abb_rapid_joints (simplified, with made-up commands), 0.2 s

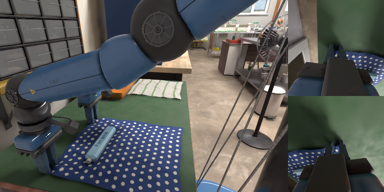R joints -10 32 52 -1 -82 20, 613 -124 774, 4 -1 -100, -16 -99 0, 22. L joints -10 44 29 0 -71 0, 654 116 774, 5 -1 -100, -16 -99 0, 18. Torso joints 691. Base. Camera 367 434 1129, 6 -91 -41, -100 -6 -1
T_ROB_R: MoveAbsJ [-10.1,31.8,52.1,-0.9,-81.9,19.5], v10, fine, tool0;
T_ROB_R: g_MoveTo 22.2;
T_ROB_L: MoveAbsJ [-9.8,44.3,29.1,0.0,-71.0,0.5], v10, fine, tool0;
T_ROB_L: g_MoveTo 18.1;
Set_torso [691.2];
Set_base [0.0,0.0,0.0];

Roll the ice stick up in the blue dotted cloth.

T_ROB_R: MoveAbsJ [-10.4,32.4,50.4,-0.9,-80.8,19.8], v40, fine, tool0;
T_ROB_R: g_MoveTo 12.3;
T_ROB_L: MoveAbsJ [-10.2,46.2,24.5,-0.2,-68.7,0.9], v100, fine, tool0;
T_ROB_L: g_MoveTo 9.1;
Set_base [0.0,-0.1,0.0];
